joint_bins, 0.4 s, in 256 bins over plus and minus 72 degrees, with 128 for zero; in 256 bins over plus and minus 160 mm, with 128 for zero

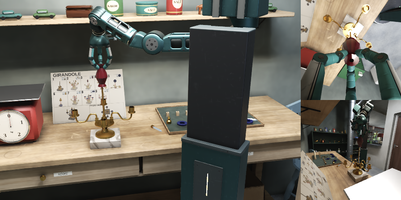R joints -109 80 42 -36 -100 -127, -60 600 395, -1 -1 -100, -73 -68 1, 19, tips 0 -17 152, 16 9 152, -15 9 151. Torso joints 775. Base. Camera -1200 -399 761, 79 51 -34, 53 -85 -1

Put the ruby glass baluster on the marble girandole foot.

128 115 134 129 133 132 6 128 128 128 128 128 128 128 128 128 128 128 128 128
